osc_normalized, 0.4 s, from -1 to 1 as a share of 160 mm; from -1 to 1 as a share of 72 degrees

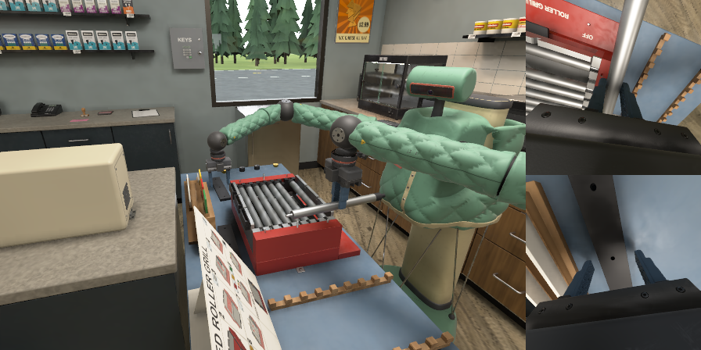R 891 -350 33, 0 1 -100, -100 -7 0, 70. L 623 257 209, 0 0 -100, -9 100 0, 24. Base. Camera 1038 898 613, -26 -88 -40, -96 28 0

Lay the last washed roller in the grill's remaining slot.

[0.000, -0.003, -0.001, 0.000, 0.000, 0.000, -0.27, 0.084, -0.451, 0.007, 0.004, 0.004, 0.414, 1.00, 0.000, 0.000, 0.000]
